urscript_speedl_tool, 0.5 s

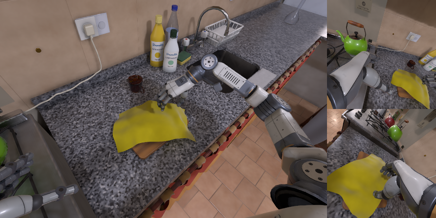R 66 497 431, -17 99 -3, -90 -17 -41, 64, tips 15 7 124, 21 86 125, 4 85 125, -13 87 122, -27 89 109. L -195 322 96, 36 60 71, 89 -1 -45, 96, tips 15 12 123, 21 -106 124, 4 -106 125, -13 -107 122, -28 -104 102. Camera 612, 6 77 64, 100 -7 0

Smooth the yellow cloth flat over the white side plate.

speedl(in_tool([0.001, -0.088, -0.141, -0.46, -0.16, 0.63]), a=5) # right
rq_move(42) # right
set_thumb([0.000, -0.016, 0.000]) # right
set_index([0.000, 0.016, 0.000]) # right
set_middle([0.000, 0.016, -0.001]) # right
set_ring([0.000, 0.016, 0.000]) # right
set_little([0.000, 0.010, -0.002]) # right
speedl(in_tool([0.000, 0.000, 0.000, 0.00, 0.00, 0.00]), a=5) # left
rq_move(0) # left
set_thumb([0.000, 0.000, 0.000]) # left
set_index([0.000, 0.000, 0.000]) # left
set_middle([0.000, 0.000, 0.000]) # left
set_ring([0.000, 0.000, 0.000]) # left
set_little([0.000, 0.000, 0.000]) # left
